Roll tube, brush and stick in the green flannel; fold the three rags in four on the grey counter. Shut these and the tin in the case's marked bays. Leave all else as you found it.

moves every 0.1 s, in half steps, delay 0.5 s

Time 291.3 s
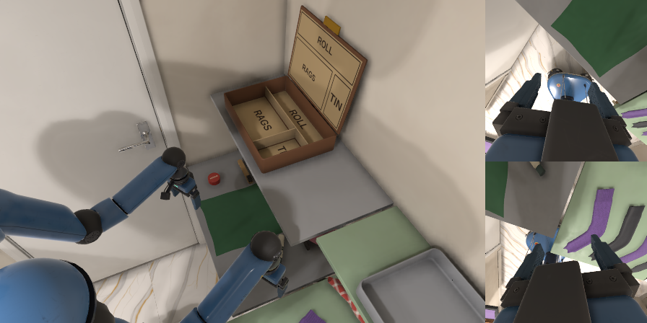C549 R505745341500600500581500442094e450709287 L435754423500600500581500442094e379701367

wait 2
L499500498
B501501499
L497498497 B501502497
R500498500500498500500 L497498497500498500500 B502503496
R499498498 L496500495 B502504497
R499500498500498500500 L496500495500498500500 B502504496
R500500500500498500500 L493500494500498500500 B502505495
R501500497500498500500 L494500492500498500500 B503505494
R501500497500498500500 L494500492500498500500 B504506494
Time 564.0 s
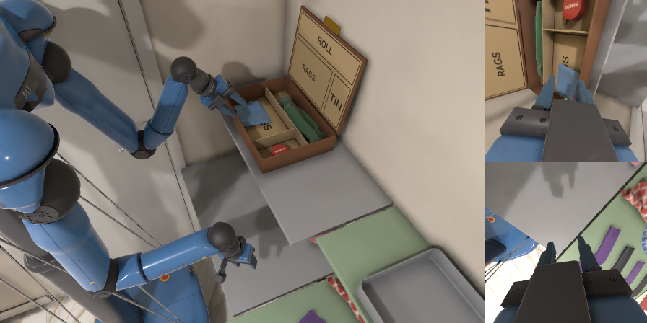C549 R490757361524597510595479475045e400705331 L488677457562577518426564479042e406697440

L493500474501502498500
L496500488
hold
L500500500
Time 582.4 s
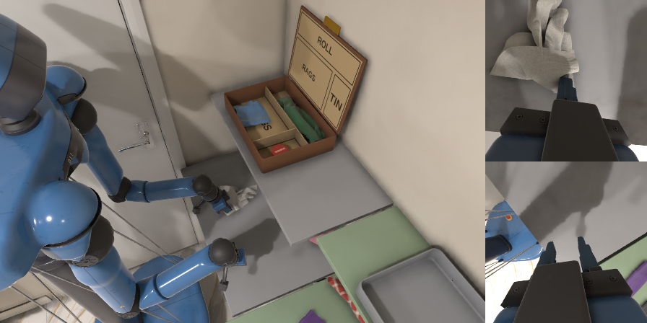C549 R481777372511595530599489497045e403749332 L469798438533594513536500407000e371749434

hold
L498494499498500506510
L496488499496500511523
L499480497494500515500
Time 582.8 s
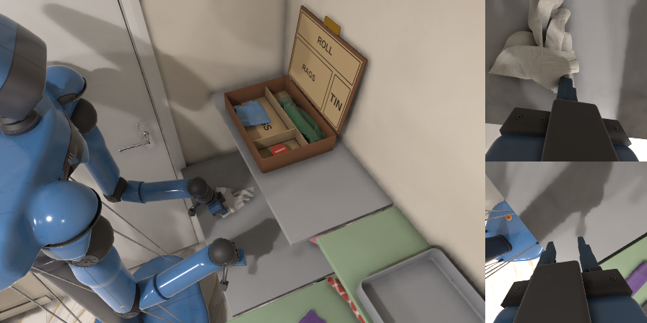C549 R481777372511595530599489497045e403749332 L466798436533594513536500407000e367749434

L497476497492502521534
L495478496491500524500
L493482495490500526517
L493486495491500524500
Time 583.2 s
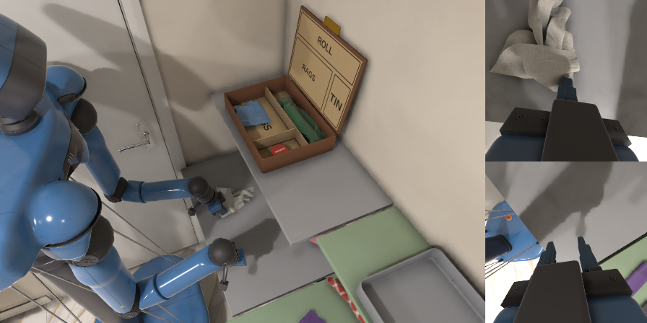C549 R481777372511595530599489497045e403749332 L465797436530595512536500407000e368749434

L493488495492500521504
L494492498494500515500
L496496499496500511500
hold
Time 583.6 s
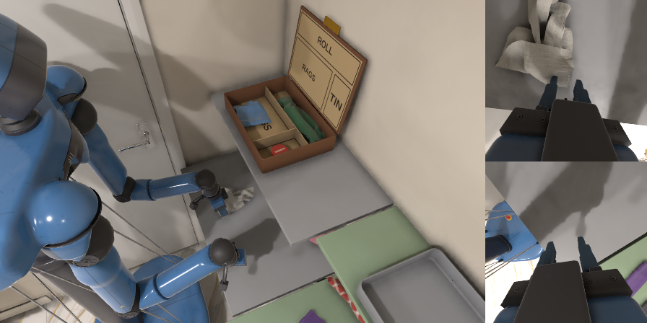C549 R481777372511595530599489497045e403749332 L465793435515599506536500407041e376749434

hold
L498500499
hold
hold
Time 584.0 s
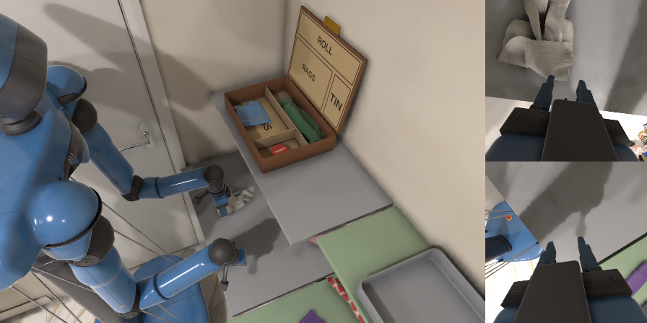C549 R481777372511595530599489497045e403749332 L463791435501600500536500407046e384748434

hold
L499506504502500501500
L497514507
L498520510502500501500
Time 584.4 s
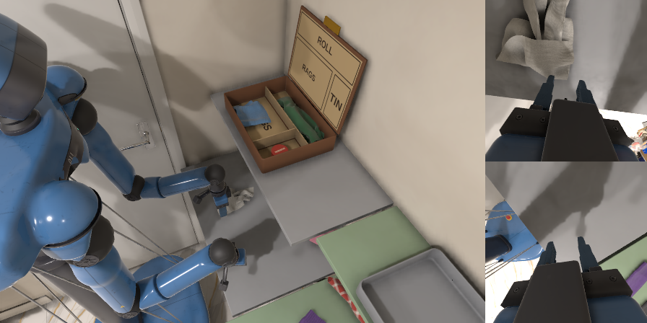C549 R481777372511595530599489497045e403749332 L463790434500600499536500407046e385748434

L498524510
L496526509502500501500
L498522506
L499516502
L499512502
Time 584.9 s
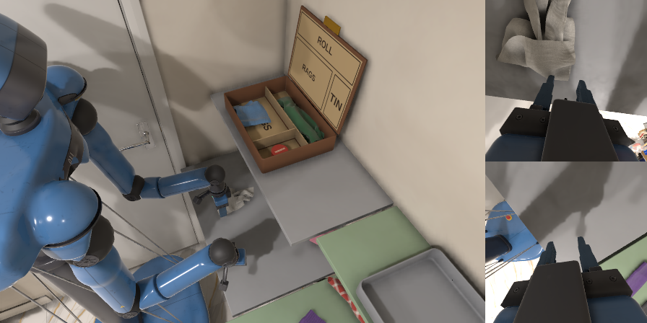C549 R481777372511595530599489497045e403749332 L463792435499600500536500407046e385748434

hold
hold
L500500500
hold
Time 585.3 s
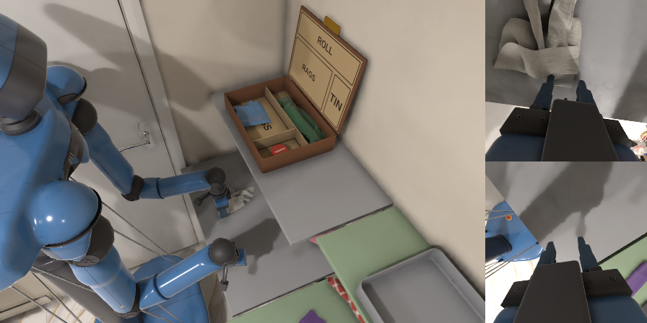C549 R481777372511595530599489497045e403749332 L462797437499600501536502407046e384748435

hold
L500502500
L500502500500500500494
L497502501
L496502505500500500488
L497502507
L498502506500500500492
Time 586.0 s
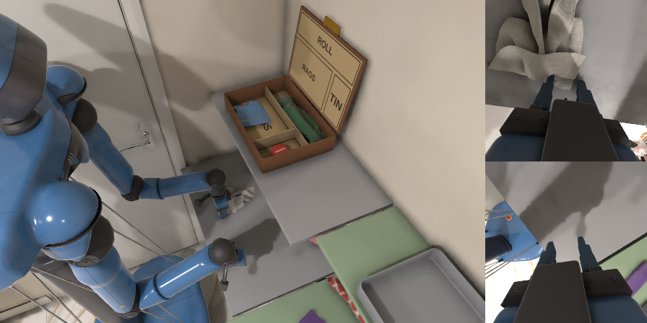C549 R481777372511595530599489497045e403749332 L462799437499600501536502407046e383748435

L498502506
L498502506500500500495
L497502507
L497504507500500500493
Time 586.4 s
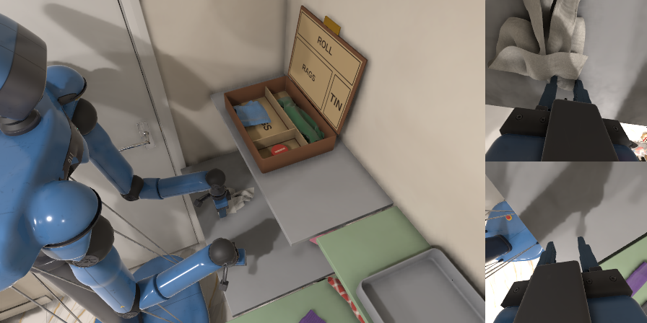C549 R481777372511595530599489497045e403749332 L462799438499600502536502407034e383748435

L497504507
L497502507500500500493
L496502509500500500493
L496504511500500500495
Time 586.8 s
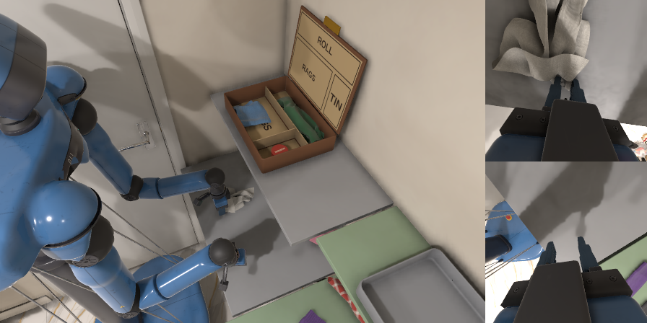C549 R481777372511595530599489497045e403749332 L461799439499600502536502407021e383748435

hold
L497504503
hold
hold
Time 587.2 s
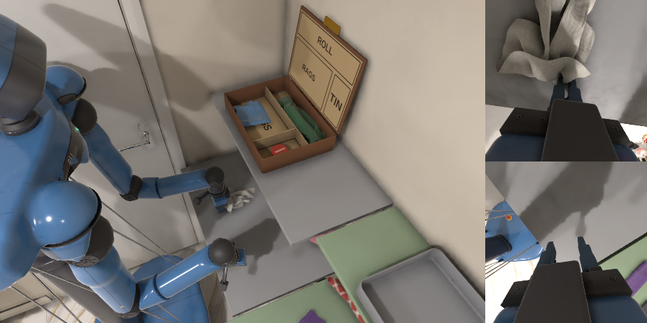C549 R481777372511595530599489497045e403749332 L461799440499600502536502407011e382748435

hold
hold
L498500499
Re496490499 L498494499e500490500
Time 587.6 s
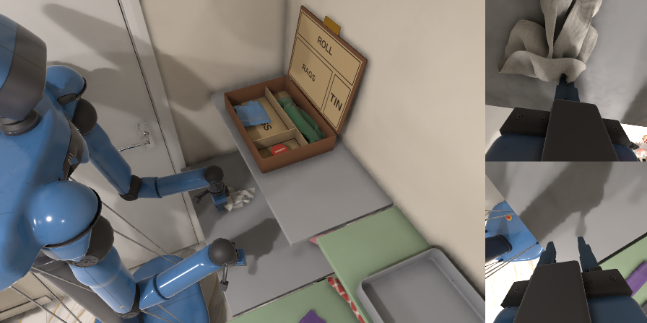C549 R481777372511595530599489497045e403749332 L460799442500600502536502407003e381749435

Re493482497 L500488500e502482501
R500502500e491478496 L500482500e502478501
Re491476496 L500478500e502478501
Re491472496 L500472500e500474500
Re491468496 L500470500e500470500
Re491466496 L500466500e500466500
Re491462496 L500464500e500464500
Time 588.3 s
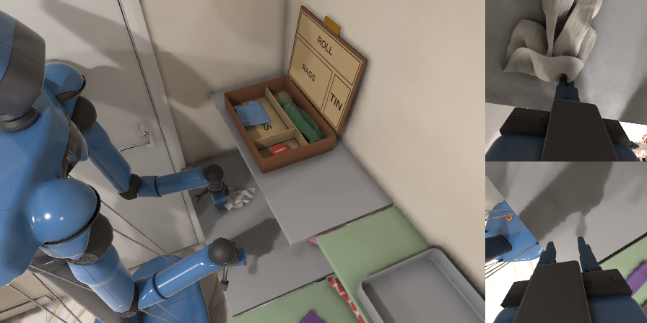C549 R481777373511595530599489497045e402747332 L460797442499600502536502407003e381747435

Re491460496 L500462500e500460500
Re493458497 L500460500e500458500
Re493458497 L500458500e500458500
Re494458498 L500456500e500458500
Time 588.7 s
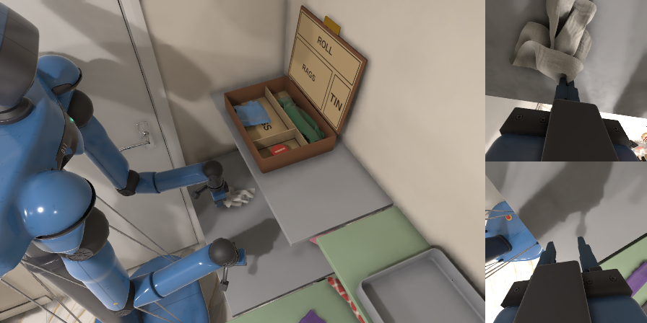C549 R481777373511595530599490497045e401741332 L460791442499600502536502407003e381741435

Re496458499 L500456500e500458500
Re496458499 L500456500e500458500
Re498458499 L498456499e500458500
Re498458499 L498458499e500458500
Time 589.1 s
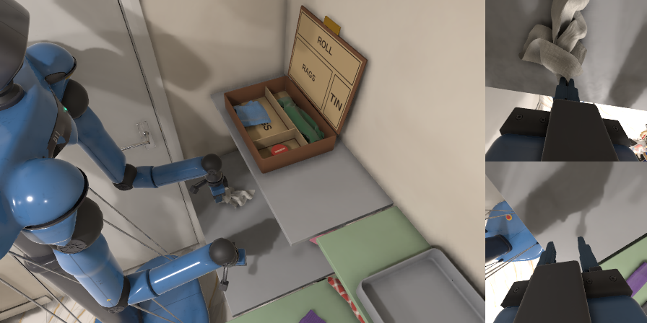C549 R481777372511595530599490497045e399733331 L460782442499600502536502407003e381732435

Re500458500 L500460500e500458500
Re502458501 L500462500e502458501
Re502462501 L500464500e500462500
Re502466501 L500468500e500466500
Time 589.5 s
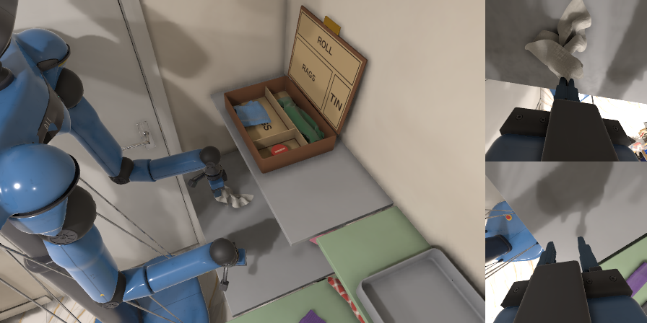C549 R481777373511595530599490497045e398723331 L460772442499600502536502407003e381723435

R500498500e502470501 L500472500e500470500
Re502474501 L500474500e500474500
Re502480501 L500478500e500480500
Re502484501 L500482500e500484500
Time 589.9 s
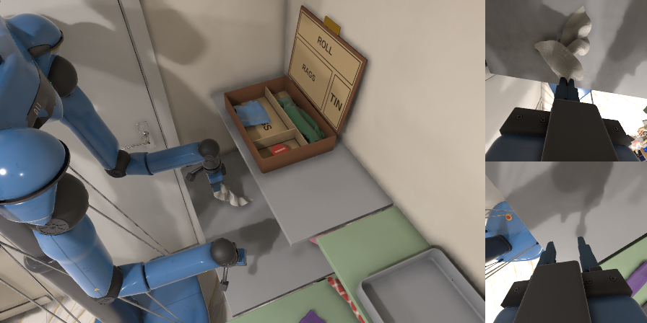C549 R481777372511595530599490497045e399714331 L460763442499600502536502407003e381714435

L500486500e500488500
R500498500 L500490500e500492500
hold
hold
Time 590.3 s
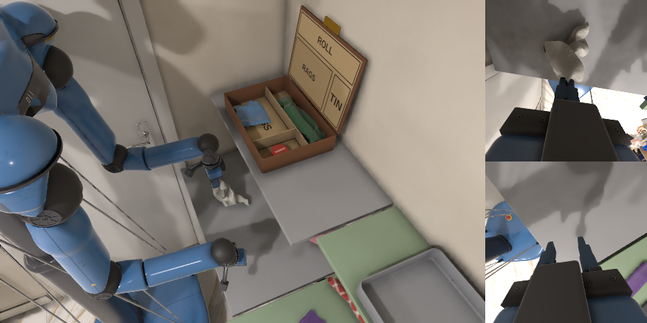C549 R481777373511595530599489497045e399707331 L460758442499600502536502407003e381707435

R498498499
hold
L498496499500504500500
L498490499501512498500
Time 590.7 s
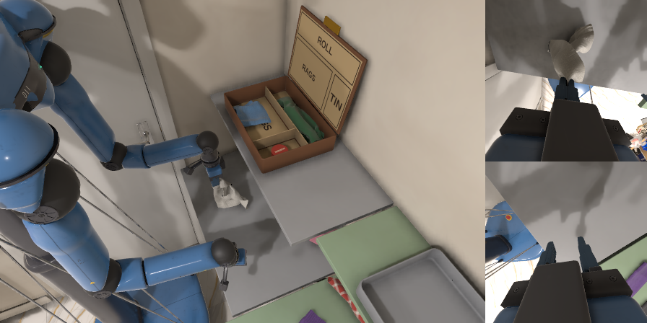C549 R481777373511595530599489497045e400704331 L460755442499600502536502407003e381704435

L498482499501520496500
L496476499504526495500
L496474499504530495500
L497472497504532495500
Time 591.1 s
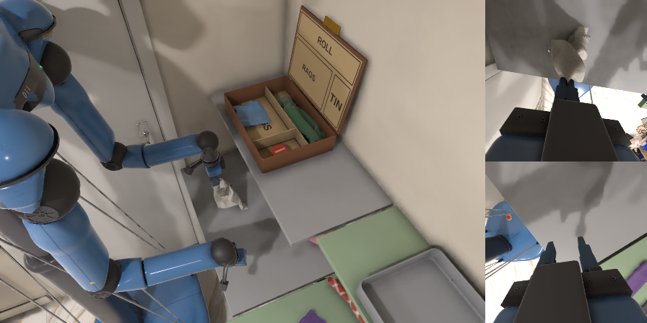C549 R481777372511595530599489497045e400704331 L460755442499600502536502407003e381704435

L497472497504532495500
L496474499504532495500
L496474499504532495500
L499474497504532495500
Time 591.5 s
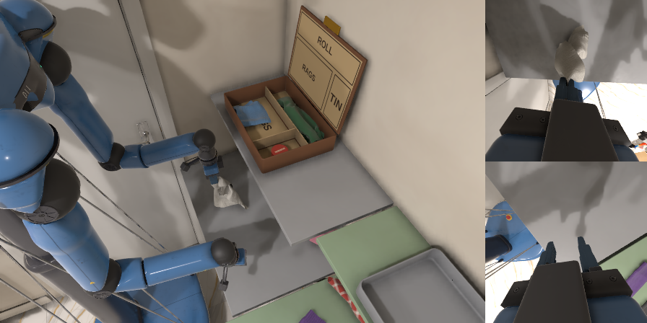C549 R481777372511595530599490497045e400704331 L460751442503600504520503402003e380704435

L499474497504532495500
L497474497504532495500
L497476497504532495500
L497476497504532495500
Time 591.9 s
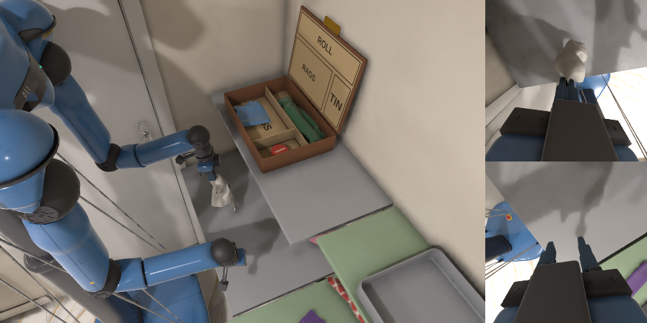C549 R481777372511595530599489497045e400704331 L459745441508600506495506400003e377704435

L499476497506532496500
L499474497508532495500
L498476499510532495500
L498476499510530497500
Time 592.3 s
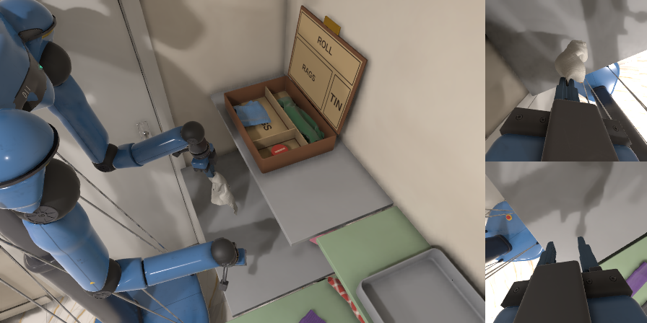C549 R481777372511595530599489497045e400704331 L459739441513599506471510405003e375705435

L498476499510530497500
L499476497510532497500
L499476497510532497500
L499476497510530495500
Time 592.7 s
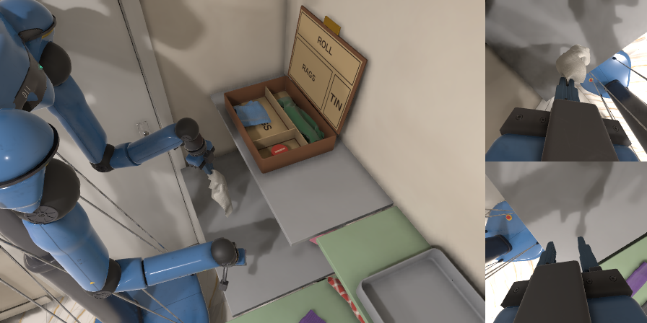C549 R481777372511595530599489497045e400704331 L458734440519598508449516415003e373705434

L499478497510530495500
L499478497510530495500
L499478497510530497500
L501480498510526497500
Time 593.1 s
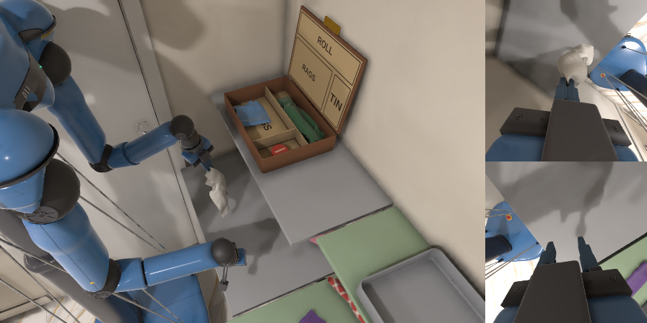C549 R481777372511595530599489497045e400704331 L458729440523597510431523431003e372705434

L501484498507520498500
L501490498504514500500
L500494500503510499500
hold
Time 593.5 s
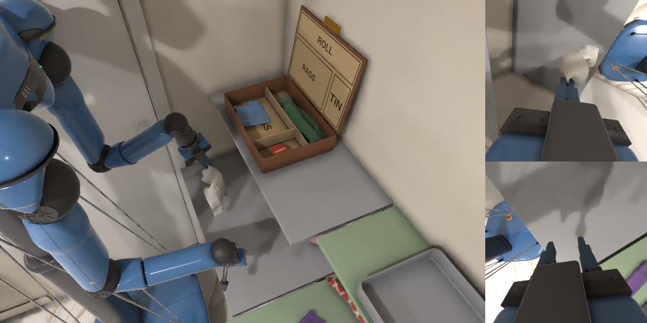C549 R481777372511595530599489497045e400704331 L458724439529595512418531451003e370705434

hold
hold
hold
hold
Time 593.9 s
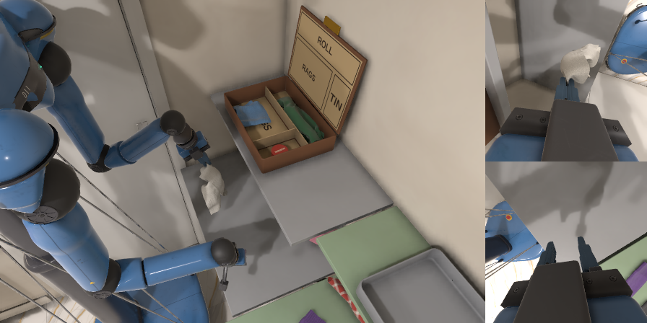C549 R481777372511595530599489497045e400704331 L458721439531594512412533465003e370705434

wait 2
R497496507506496500500
R493494517514494501500
R490490526523492502500
R486488531528488505503
R485486533531488503500
R486484535531488503500
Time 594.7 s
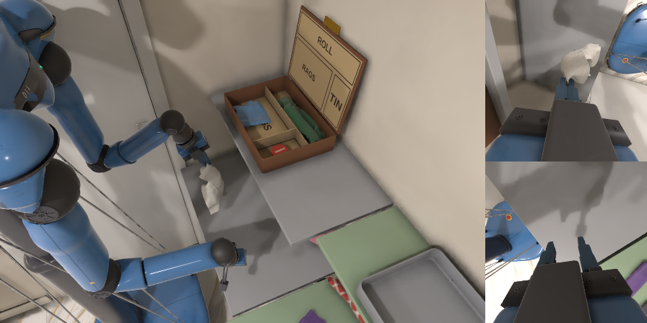C549 R481777372511595530599489497045e400704331 L458721439532594512412534466003e370705434

R484484535531488503500
R487484534531488503500
R485484533530488505500
R486484531530488505500
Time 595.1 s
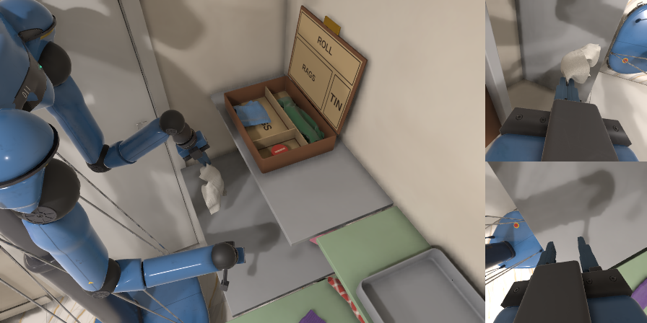C549 R478775378506589545600492503045e399704332 L458721439532594512412534466003e370705434

R486484531531488503500
R486484531531488503503
R485484527528490505500
R489486522525492503500
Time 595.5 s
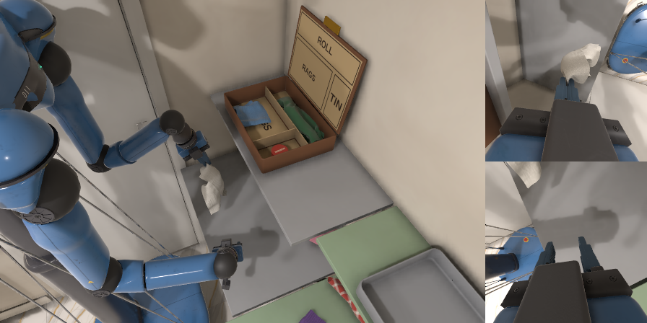C549 R475772385499576565599493510048e400705332 L458721439532594512412534466003e370705434

R492488516518494503500
R493492512513496501500
hold
R499500502502498501500
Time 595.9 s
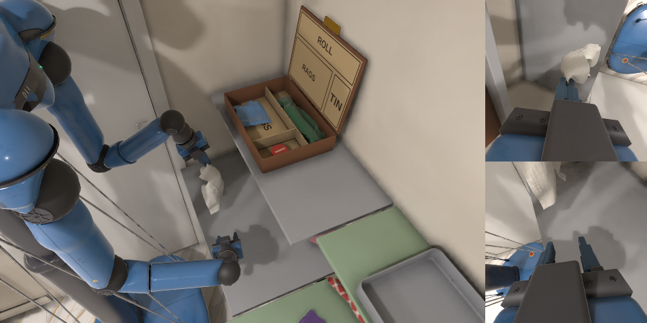C549 R472768392490559580598493517048e404705333 L458721439532594512412534466003e370705434

R500500500
hold
hold
L498498499498494499500
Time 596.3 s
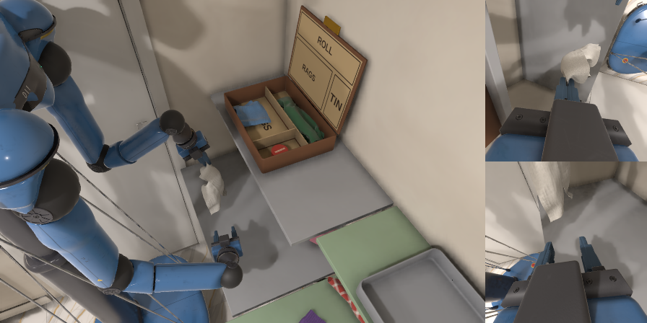C549 R470766396486547587597491521051e407705334 L458721439532594512412534466003e370705434

L496498499494486498500
L494498500493478497500
L494496500491472496500
L494496500491470496500
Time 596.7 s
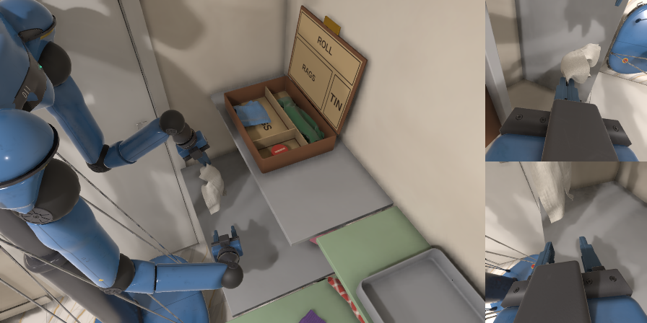C549 R470766396485546588597492521051e408705334 L458721439532594512412534466003e370705434

L494498500491470496500
L494498500491470496500
L494498500491470496500
L494498500489470496500
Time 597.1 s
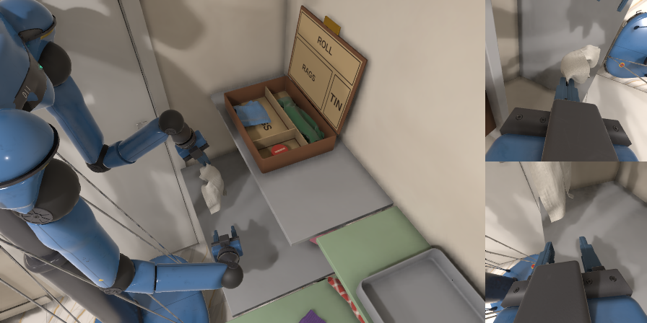C549 R470766396485546587597492521051e408705334 L457721439532594512417533456003e369705434

L494496500489470496500
L494496500491470496500
L494498500491470496500
L494498500491470496500
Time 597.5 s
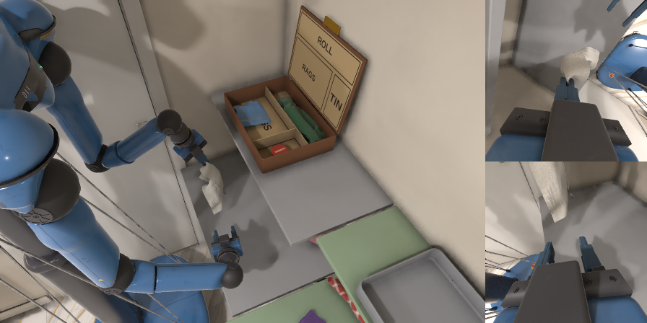C549 R470766396485546587597492521051e408705334 L456720439532594512430532436003e368705434

L494498500491470496500
L494498500491470496500
L494498500489470496500
L494496500489470496500
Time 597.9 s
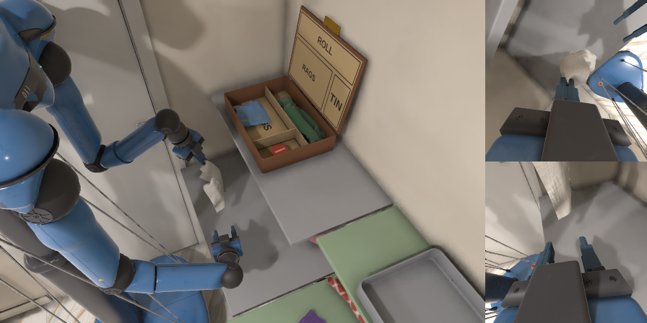C549 R470766396485546587597492521051e408705334 L454719439532594512448528419003e367705434

L494496500491470496500
L494498500491470496500
L494498500491472496500
L494498500491474496500
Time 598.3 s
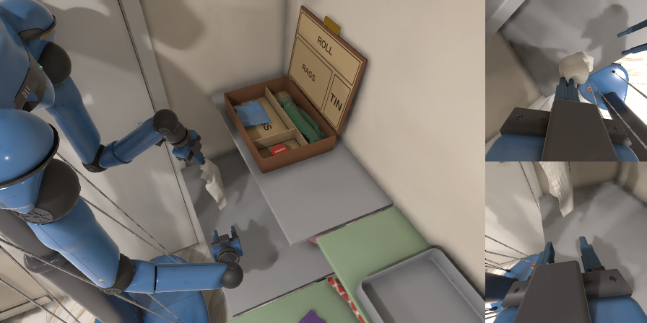C549 R470766396485546587597492521051e408705334 L453719439532594513469523408003e366705434

L494498498493478497500
L496498499494482498500
L498498499496488499500
hold
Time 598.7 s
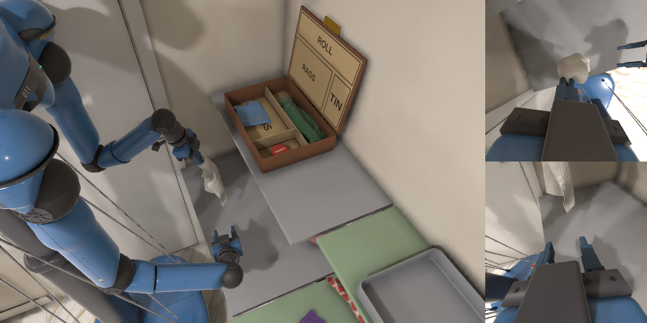C549 R470766396485546587597492521051e408705334 L452719439532594512492516402003e365705435

hold
hold
hold
hold
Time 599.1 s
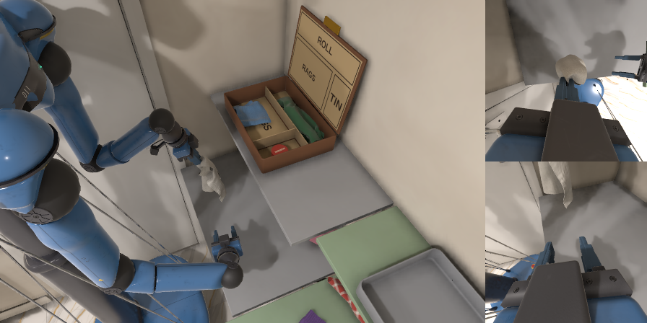C549 R470766396485546587597492521051e408705334 L451718438532594513509510401003e364705435

hold
hold
hold
hold
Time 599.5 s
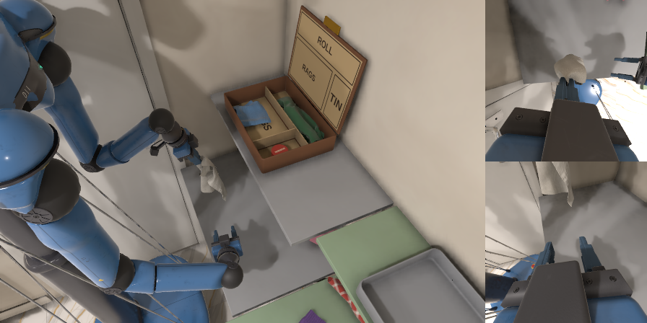C549 R470766396485546587597492521051e408705334 L451718438532594512512509401003e364705435

hold
hold
hold
hold
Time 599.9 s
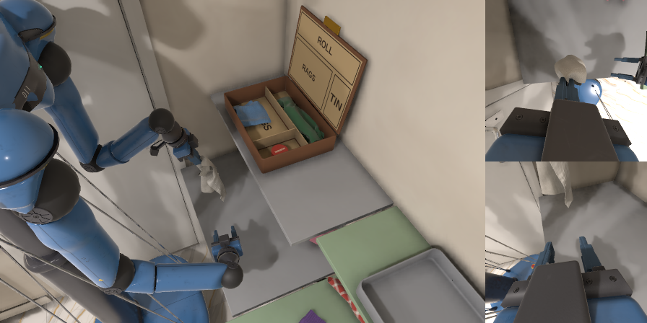C549 R470766396485546587597492521051e408705334 L451718438532594512512509401003e364705435

hold
hold
hold
R498496512500504500497
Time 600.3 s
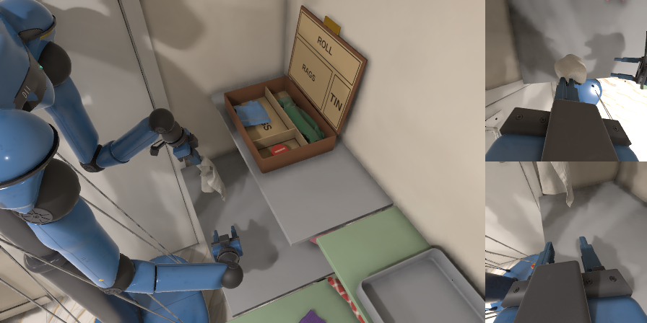C549 R470766396485546587597492521051e408705334 L451718438532594512511509401003e364705435

R493494523501508503496
R491494535500512504500
R492494544500514504500 L497500501
R492494548502516505500
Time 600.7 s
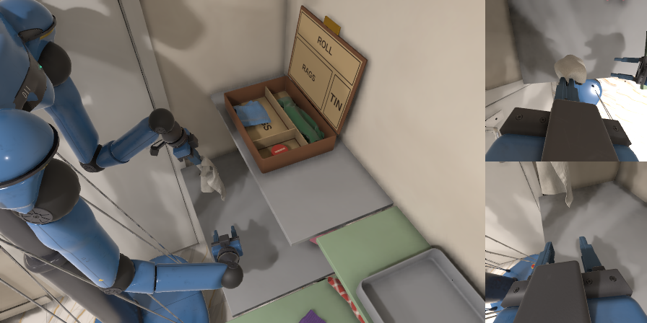C549 R470766396485546587597492521051e408705334 L451718438532594512511509401003e364705435

R495496547502516505496
R495496547500516504500
R495498547501514503500
R497500546503512503500
